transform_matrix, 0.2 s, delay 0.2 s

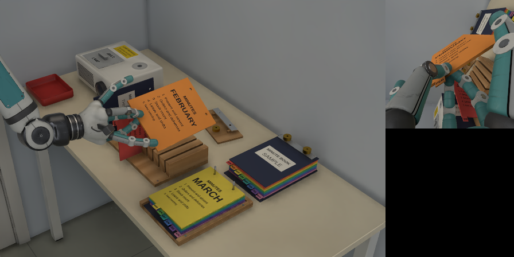R 583 -481 1018, 98 -17 -14, -2 55 -84, 1, tips 0 -8 146, 89 -29 145, 4 7 146, -6 7 147, -89 -29 145. Base. Camera -52 -1415 1756, 54 62 -57, 76 -65 1
matrix: -0.220 -0.020 0.975 0.583 -0.819 0.548 -0.174 -0.481 -0.530 -0.837 -0.137 1.018; gripper: 0.001; thumb: 0.000 -0.008 0.146; index: 0.089 -0.029 0.145; middle: 0.004 0.007 0.146; ring: -0.006 0.007 0.147; little: -0.089 -0.029 0.145
base: 0.000 0.000 0.000

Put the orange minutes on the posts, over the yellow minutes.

matrix: -0.280 0.008 0.960 0.579 -0.922 0.276 -0.271 -0.538 -0.267 -0.961 -0.070 0.965; gripper: 0.021; thumb: -0.002 0.020 0.124; index: 0.090 -0.029 0.145; middle: -0.010 -0.016 0.126; ring: 0.010 -0.012 0.129; little: -0.090 -0.029 0.145
